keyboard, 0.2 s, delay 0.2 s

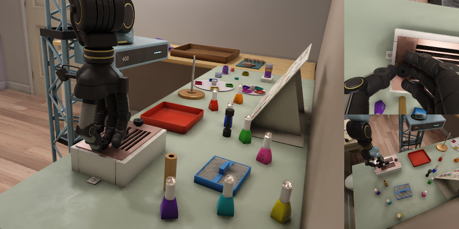R -141 312 626, 0 100 1, 35 -1 94, 21, tips 0 -20 175, 30 13 176, 0 24 179, -30 11 176. Camera 407, 2 36 93, 100 -6 0

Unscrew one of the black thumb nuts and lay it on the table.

> d1 q22 x13 thumb 0 -6 1 middle 0 12 3
